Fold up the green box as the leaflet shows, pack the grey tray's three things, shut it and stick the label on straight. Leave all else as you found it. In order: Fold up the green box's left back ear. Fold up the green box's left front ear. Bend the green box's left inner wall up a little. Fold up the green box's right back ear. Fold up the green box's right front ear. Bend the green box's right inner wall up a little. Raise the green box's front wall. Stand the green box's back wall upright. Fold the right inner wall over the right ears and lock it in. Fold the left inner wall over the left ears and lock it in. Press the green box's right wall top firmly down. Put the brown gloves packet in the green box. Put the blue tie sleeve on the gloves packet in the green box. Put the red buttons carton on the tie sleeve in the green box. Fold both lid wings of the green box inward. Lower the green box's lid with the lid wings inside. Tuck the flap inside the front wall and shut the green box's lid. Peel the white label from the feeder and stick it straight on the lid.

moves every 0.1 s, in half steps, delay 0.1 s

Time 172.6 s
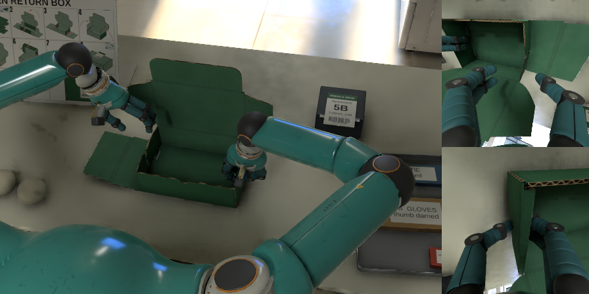C549 R497758451486596525404481522003t500490643i512510645m488510644e560686386 L439727467535593510410531529066t500543646i512460646m488461647e348689436

L593518497504500509500
L607520498504498509500e610502530
L609520497504498509500e616496522
L609518497501498510500
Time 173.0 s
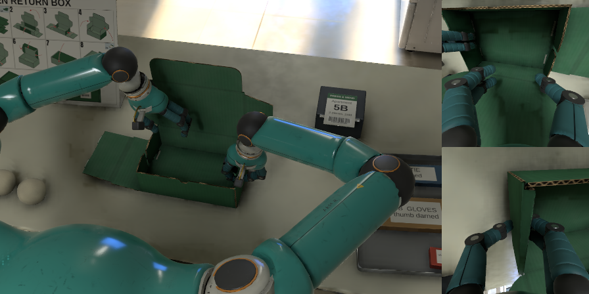C549 R497758451486596525404481522003t500490643i512510645m488510644e560686386 L460731467529595513407524530066t500542646i512459646m488460647e368691443

L608520496501498510500
L600522497504498509500
L584524497503498506500
L562530496503498504500
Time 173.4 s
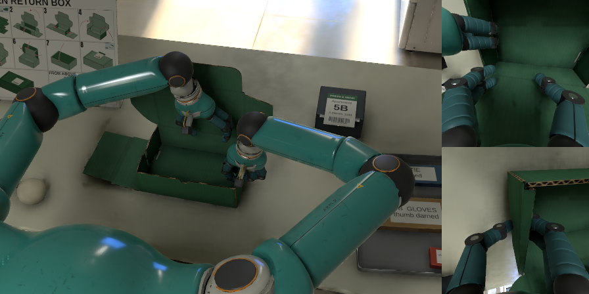C549 R497758451486596525404481522003t500490643i512510645m488510644e560686386 L483735466521597515405516529066t500542646i512459646m488460647e395690444

Rt500515494m500476484 L539538497
L520532497
L507516499
hold
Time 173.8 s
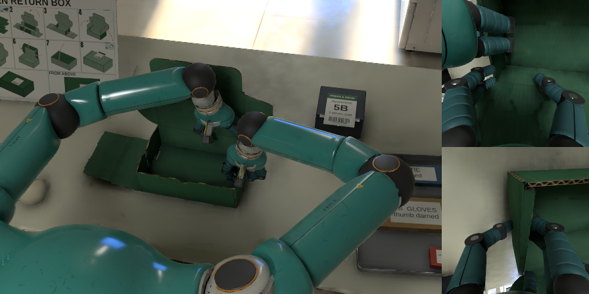C549 R497758451486596525404481522003t500489643i512510645m488510644e560686386 L490742466519597516405514528066t500542646i512459646m488460647e406693442

hold
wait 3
L501500503
Rm500475483
hold
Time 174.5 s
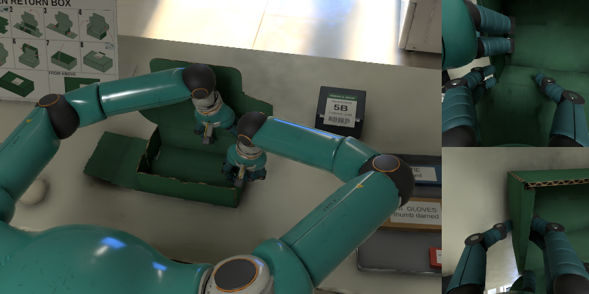C549 R497758451486596525404481522003t500490643i512510645m488510644e560686386 L490742466520597516405515528066t500542646i512459646m488460647e406693441

hold
L503502499
L505504498
L504510500
L502514501
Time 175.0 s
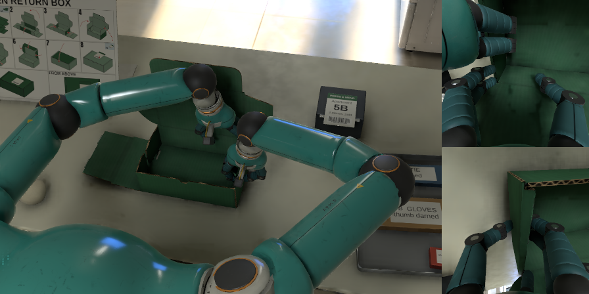C549 R497758451486596525404481522003t500489643i512510645m488510643e560686386 L491742465520597516405515528066t500542646i512459646m488460647e406693441

L500516500
L499516502
L499520502
L499520502
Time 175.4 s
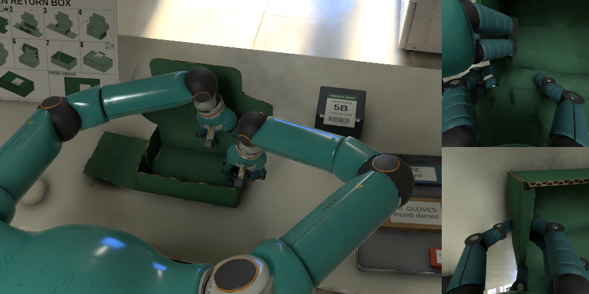C549 R497758451486596525404481522003t500489643i512510645m488510643e560686386 L491745465520597516405515528067t500542646i512457646m488460647e406695441

Li500502501
hold
Li500503502
hold
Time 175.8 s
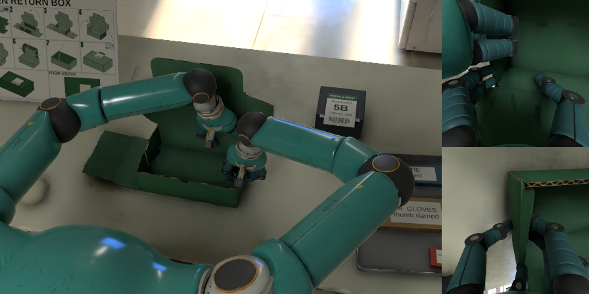C549 R497758451486596525404481522003t500489643i512510645m488509643e560686386 L491745465522596515406517528067t500542646i512457645m488459647e406695441

Li500504503
hold
Rt500513495i500486493m500478486
Rt500509497i500490496m500484491 Li500504502
Rt500507498i500493497m500487493
Rt500505499i500495498m500490495 L496520503i500504502
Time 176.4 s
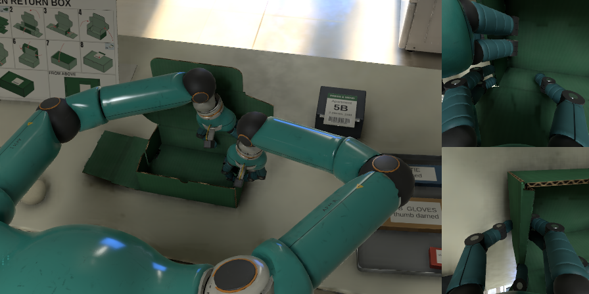C549 R497758451486596525404481522003t500489643i512510645m488510644e560686386 L491745465522596515406517528066t500542646i512458647m488459647e406695441

Rt500503499i500496498m500492496
Rt500502500i500497498m500493497
R500508500i500497499
Rt500502500i500498499m500494498
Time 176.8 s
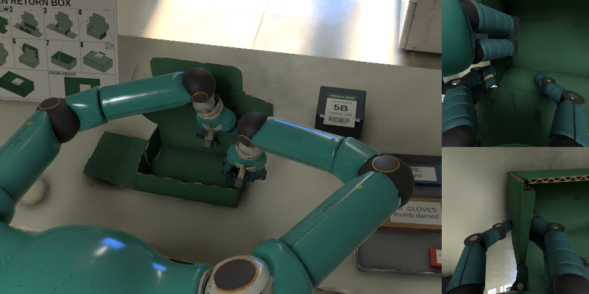C549 R497758451486596525404480522005t500488644i512510645m488510644e560686386 L491745465523596515406518528066t500542646i512458647m488459647e405695441

Ri500499500m500495499 Li500504501
Rt500502500m500496499 L496518503
L496506503
Rt500503500i500498500 L495494502
Rm500495498 L494490503
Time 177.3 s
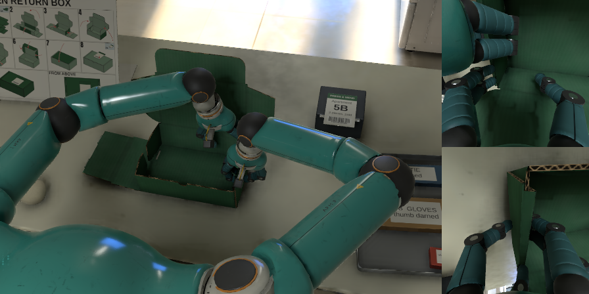C549 R497758451486596525404480522006t500487644i512511645m488510644e560687386 L491745465522596515406517528067t500542646i512458647m488459647e406695441

L493492505i500505500
Rt500504499i500497499 L494500503
L495508502i500503499
L497514501i500499499
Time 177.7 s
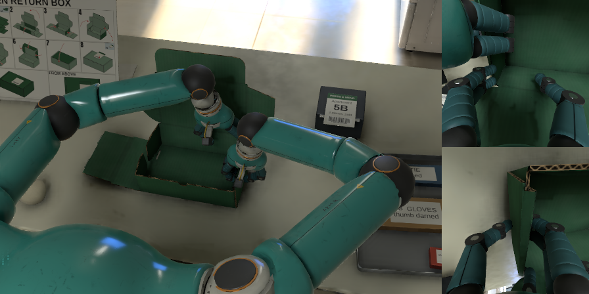C549 R497758451486596525404480522006t500487645i512511646m488510644e560687386 L490743466520597516405515528065t500542646i512462648m488459647e405694441

L500516500i500497499
L503516499
L501516498
L501514498i500496500
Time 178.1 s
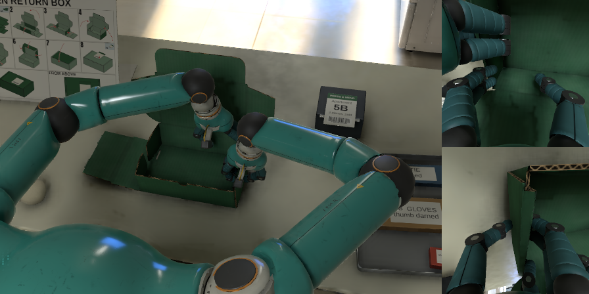C549 R497758451486596525404480522006t500487645i512510646m488510644e560686386 L489746466520597516405515528064t500542646i512462646m488460647e405695441

Li500495500m500499500e502496501
hold
L502502501i500494500
hold
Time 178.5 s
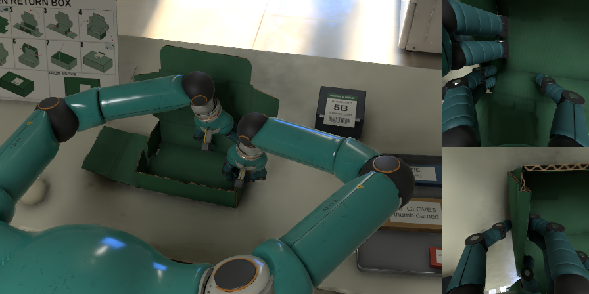C549 R497758450486596525404480522006t500487645i512510645m488510644e560687386 L489747466520597516405515528065t500542646i512461646m488459647e405695441

Li500494501
L502498501
L499488502
Ri500499500m500496499 L497474501i500495500
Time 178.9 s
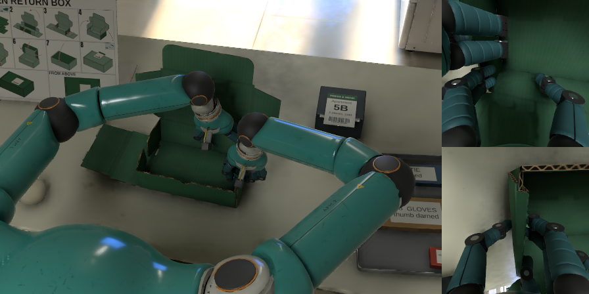C549 R498758450486596525404480522006t500487645i512510645m488510644e560687386 L489747466520597516405515528066t500542646i512459647m488459647e405695441

L495468502
L496470503t500496500i500502500m500504500
R500504500501500503500 L502482501498500499500t500495500m500505500
R500506500503500504500 L507494499499500497500t500495500m500505500
